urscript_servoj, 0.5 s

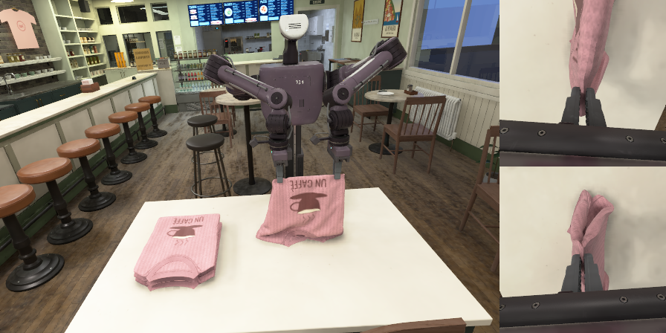R joints 115 16 -122 89 -66 24 67, 524 -76 272, 0 0 -100, -100 -7 0, 5. L joints 120 24 -127 97 -63 23 -106, 508 131 271, 0 0 -100, -100 -8 0, 7. Torso joints 831. Base. Camera 1448 -104 752, -91 -8 -42, -5 100 -7
servoj([2.0131, 0.2829, -2.1265, 1.5492, -1.1478, 0.4254, 1.1717]) # right
rq_move(244) # right
servoj([2.0925, 0.4230, -2.2176, 1.6970, -1.1018, 0.4094, -1.8479]) # left
rq_move(238) # left
set_torso([0.831])
set_base([0.000, 0.000, 0.0000])

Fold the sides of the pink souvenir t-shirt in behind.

servoj([2.0085, 0.2804, -2.1263, 1.5485, -1.1465, 0.4228, 1.1734]) # right
rq_move(251) # right
servoj([2.0902, 0.4220, -2.2180, 1.6946, -1.1005, 0.4086, -1.8486]) # left
rq_move(237) # left
